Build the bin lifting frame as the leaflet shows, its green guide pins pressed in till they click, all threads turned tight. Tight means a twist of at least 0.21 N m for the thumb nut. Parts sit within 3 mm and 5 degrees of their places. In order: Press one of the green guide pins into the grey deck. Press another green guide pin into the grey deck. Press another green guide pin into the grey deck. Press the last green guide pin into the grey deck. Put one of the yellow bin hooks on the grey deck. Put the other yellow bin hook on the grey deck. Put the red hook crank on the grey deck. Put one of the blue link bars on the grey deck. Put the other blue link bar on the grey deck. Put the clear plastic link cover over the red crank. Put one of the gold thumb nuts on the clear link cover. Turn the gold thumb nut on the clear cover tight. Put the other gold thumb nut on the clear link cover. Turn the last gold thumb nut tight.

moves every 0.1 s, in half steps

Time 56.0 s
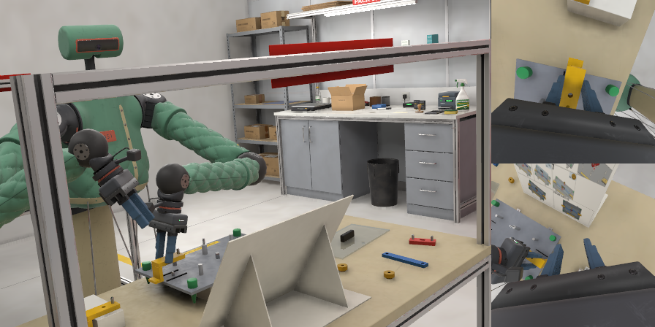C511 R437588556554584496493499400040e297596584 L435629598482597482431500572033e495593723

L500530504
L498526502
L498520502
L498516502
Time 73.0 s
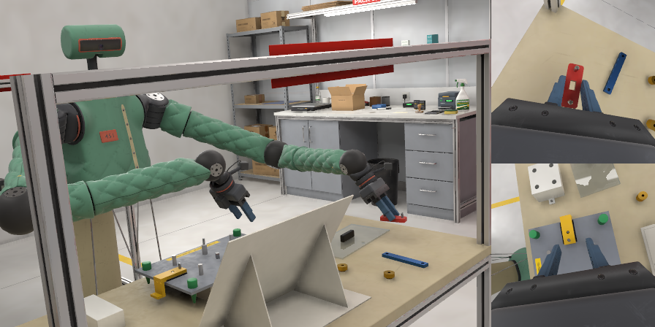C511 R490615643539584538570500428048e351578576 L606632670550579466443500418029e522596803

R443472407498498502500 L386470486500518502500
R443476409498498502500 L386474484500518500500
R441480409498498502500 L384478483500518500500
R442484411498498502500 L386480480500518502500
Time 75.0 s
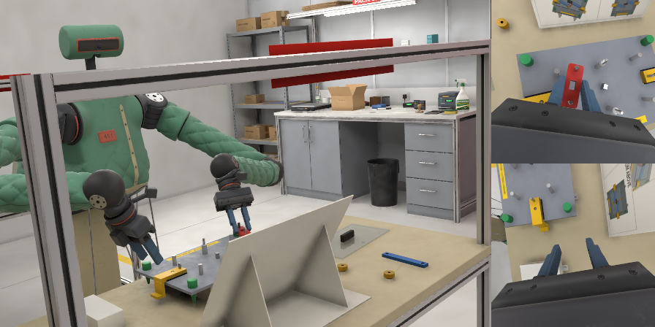C511 R437611557531588535574500433048e297560573 L488625640521580444406501466029e513611786

L409514450498516500500
L430514456500514502500
L453512468500510502500
L476506484
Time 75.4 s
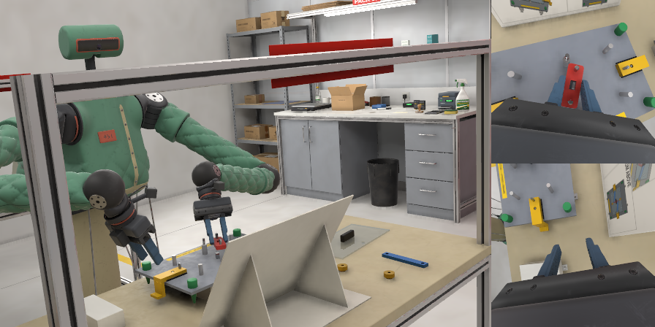C511 R436611557531588535574500433048e297560573 L471629629514580442403500477029e509614775

L492500497
hold
hold
hold
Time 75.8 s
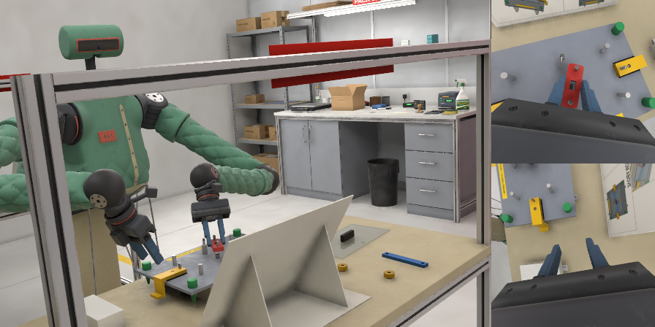C511 R437611557531588535574500433048e297560573 L469629628513580441403500478029e508615774

hold
hold
R501496506
hold
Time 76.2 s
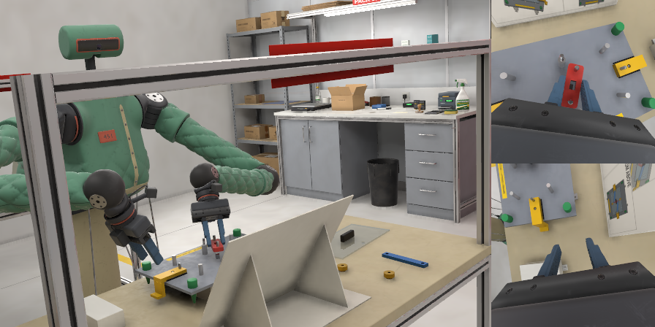C511 R436611557531588535574500433048e297560573 L469629628513580442403500478029e508615774

hold
hold
L498508504
L498520504
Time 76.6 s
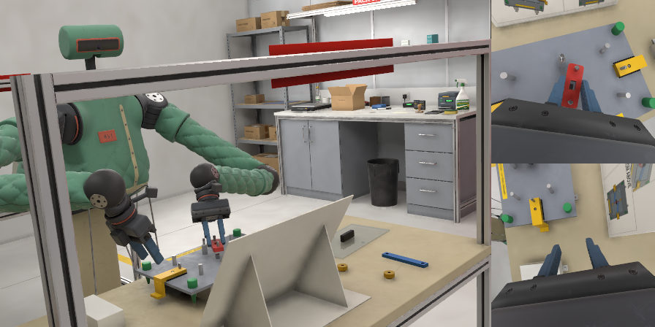C511 R437611558531588535574500433048e297560573 L469629628513580441403500478029e508615774

L498522504
L498520504
L498518502
L500516502
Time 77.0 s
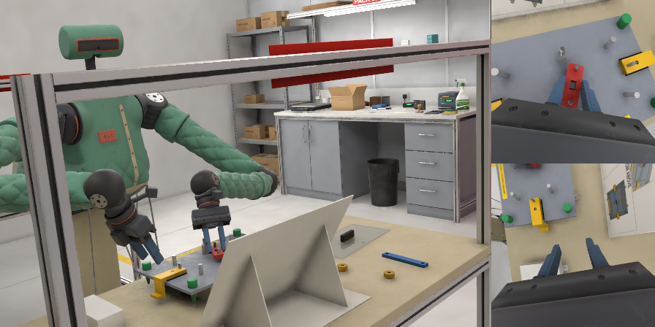C511 R437611557531588535574500433048e297560573 L469635628513580441403500478029e507618775

L498514502
L498512504
hold
L498502502
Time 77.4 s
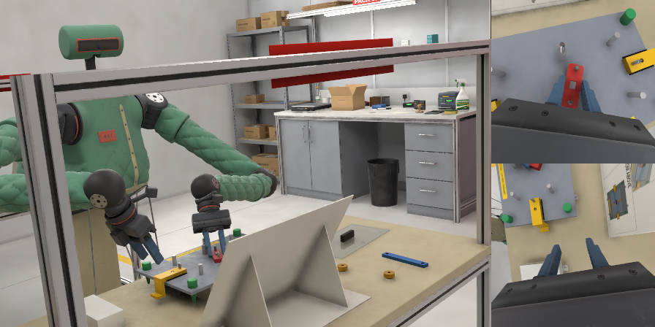C511 R437611557531588535574500433048e297560573 L469638628513580441403500478029e506619776

hold
hold
R500496502 L498502502498500500517
hold
L498502502500500500500
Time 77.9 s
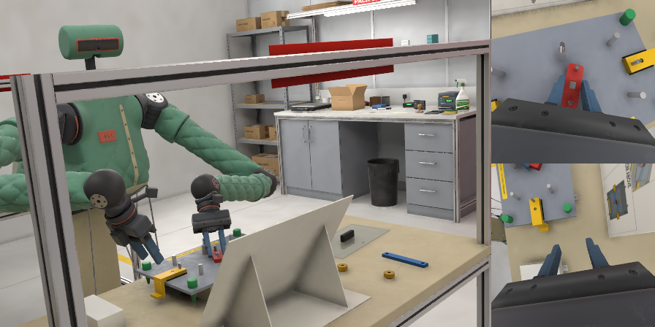C511 R437611557531588535574500433048e297560573 L469638628513580441403500478030e506619776

hold
L500486502
L500466502
L518452502498498500500
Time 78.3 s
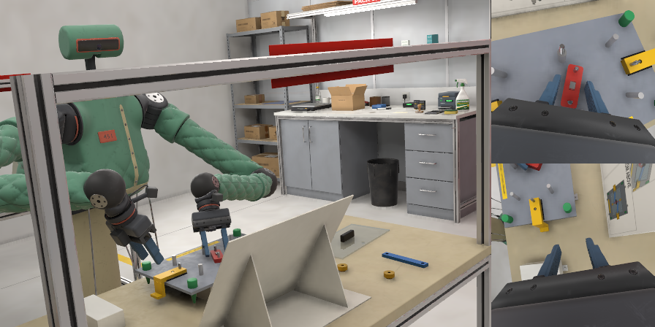C511 R437611557531588535574500433048e297560573 L469637628513580441403500477046e506618775

L551454505500494500500
L583466506500492500500e525466508
L601476505500490500500
L607486506500490500500
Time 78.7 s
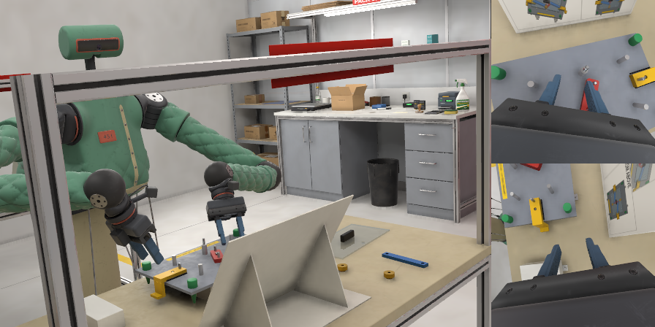C511 R437611557531588535574500433048e297560573 L481629628516580442404500473046e511612778

L607492506500490500500
L607496506500490498500
L603498505500490498500
L609498506498488500500
